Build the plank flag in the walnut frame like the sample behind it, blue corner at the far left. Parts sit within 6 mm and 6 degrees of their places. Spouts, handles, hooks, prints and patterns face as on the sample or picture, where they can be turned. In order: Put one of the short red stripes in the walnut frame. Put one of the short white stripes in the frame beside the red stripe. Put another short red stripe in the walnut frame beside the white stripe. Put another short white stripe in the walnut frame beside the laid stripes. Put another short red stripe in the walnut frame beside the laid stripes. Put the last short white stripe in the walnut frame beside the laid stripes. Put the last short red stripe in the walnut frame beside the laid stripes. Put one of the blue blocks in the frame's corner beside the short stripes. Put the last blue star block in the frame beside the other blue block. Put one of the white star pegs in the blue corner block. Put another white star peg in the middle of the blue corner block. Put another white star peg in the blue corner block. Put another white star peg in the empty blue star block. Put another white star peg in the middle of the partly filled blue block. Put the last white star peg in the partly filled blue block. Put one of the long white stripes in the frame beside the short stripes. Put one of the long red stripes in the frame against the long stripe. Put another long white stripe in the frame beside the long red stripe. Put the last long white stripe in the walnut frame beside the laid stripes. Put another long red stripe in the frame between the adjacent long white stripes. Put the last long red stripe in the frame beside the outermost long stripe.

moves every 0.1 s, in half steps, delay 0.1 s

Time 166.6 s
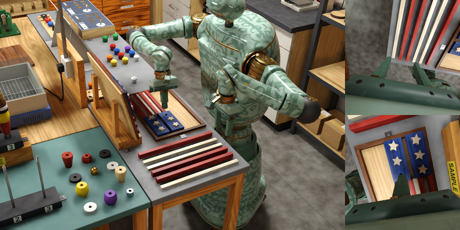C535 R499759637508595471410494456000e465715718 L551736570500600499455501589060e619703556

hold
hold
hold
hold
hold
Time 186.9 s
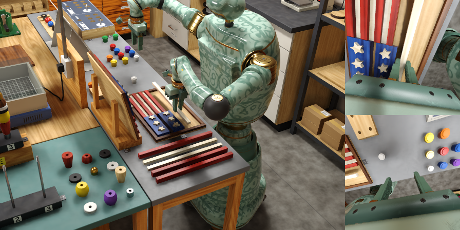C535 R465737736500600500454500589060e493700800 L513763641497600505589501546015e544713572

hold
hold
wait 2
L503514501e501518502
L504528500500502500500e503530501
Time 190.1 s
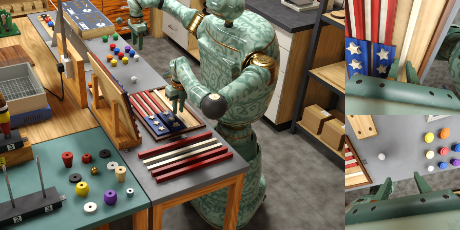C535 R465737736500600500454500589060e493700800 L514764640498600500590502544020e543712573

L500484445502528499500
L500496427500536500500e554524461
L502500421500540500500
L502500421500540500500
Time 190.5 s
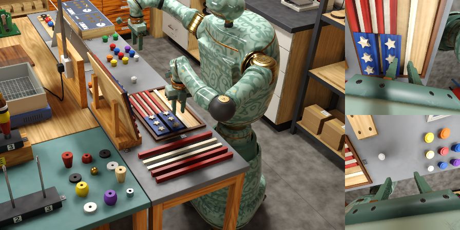C535 R465737736500600500454500589060e493700800 L514760630499600501596501527027e551712566

L500500422500538500500
L500500422500538500500
L500500422500540500500
L500500422498540501500
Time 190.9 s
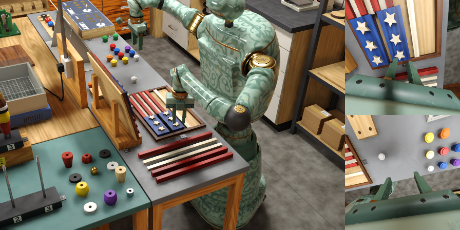C535 R465737736500600500454500589060e493700800 L514760613499600501600501498027e564717560

L500502422498540501500
L500502422500540500500e541520489
L502500421500540500500e538516491
L501500424500538500500e534514492
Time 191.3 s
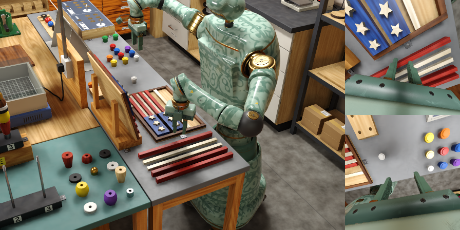C535 R465737736500600500454500589060e493700800 L514760596499600501595501469027e574720556

L501498424498538501500
L501500424498540501500
L500500422500540500500
L500500422500540500500
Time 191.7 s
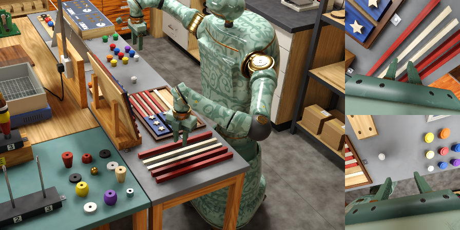C535 R465737736500600500454500589060e493700800 L514760579500600501582501443027e581723555

L500500422500540500500
L501500424498540501500
L501500424499538503500
L500504436499532503500
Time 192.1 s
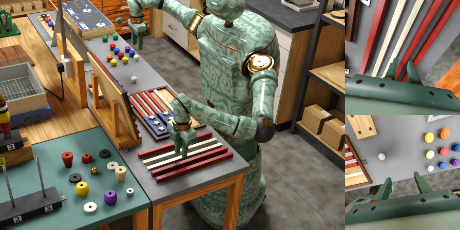C535 R465737736500600500454500589060e493700800 L514760563500600501562501422027e584725555

L501510455500524500500
L499514476499514498500
L498508487498506501500
L500504496
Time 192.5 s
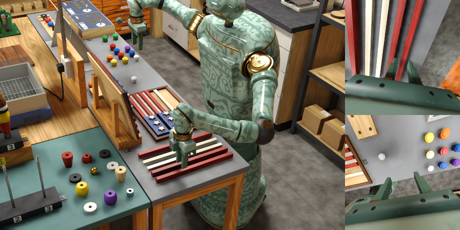C535 R465737736500600500454500589060e493700800 L514762552501600501547501412027e583727556

L501500497498502501500
hold
L500498500500500500500
hold
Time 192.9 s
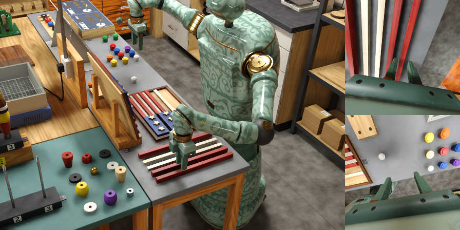C535 R465737736500600500454500589060e493700800 L514763551500600500546500411027e584728556

hold
L501512502498500501500e500516504
L498524501497500504500
L498530501
L500528500
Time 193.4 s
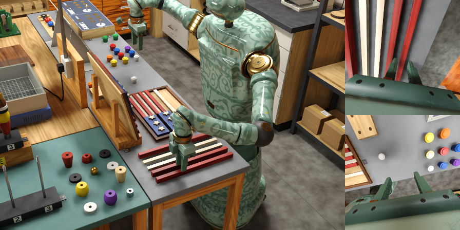C535 R465737736500600500454500589060e493700800 L513765551499600500546500411027e584730557

L501518502
hold
hold
L500500500500500500473
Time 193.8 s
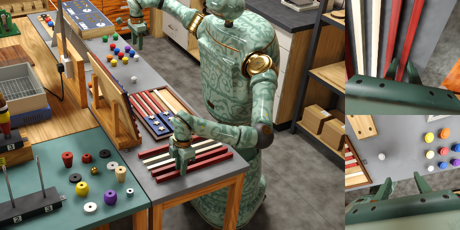C535 R465737736500600500454500589060e493700800 L513769551499600499546500411027e584733557

hold
hold
hold
L503498501
L503492501
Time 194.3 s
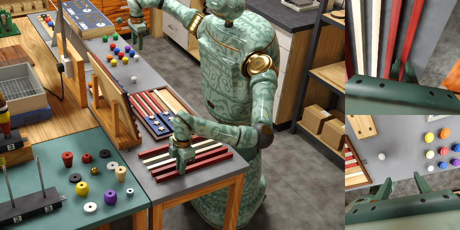C535 R465737736500600500454500589060e493700800 L513769551499600499546500411015e584733557

L500484500
L500474500
L501466502
L501462506500498500500
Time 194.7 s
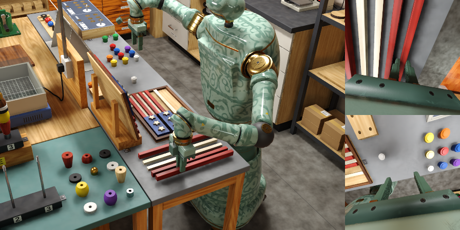C535 R465737736500600500454500589060e493700800 L513765551499600499546500411015e584731557

L502460513502494499500
L503470534501482497500
L503482556502472499500
L505492571502466499500
